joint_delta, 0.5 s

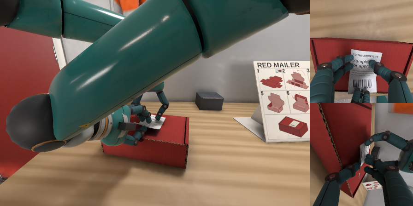R joints 103 -3 -107 71 -136 97 -55, 523 83 102, 81 -36 -46, 47 -7 88, 8, tips 0 -11 145, 12 15 147, -12 13 146. L joints 93 27 -76 52 -94 81 -53, 603 76 95, 2 0 -100, -12 -99 0, 36, tips 0 26 145, 12 -26 146, -12 -26 146. Torso joints 464. Base. Camera 198 11 292, 93 11 -35, 12 -99 0

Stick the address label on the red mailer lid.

R506500502503501504500516t500486500i500501500m500503500 L494501498505500495501502t500502501i500500501m500501501 T498 B500500500
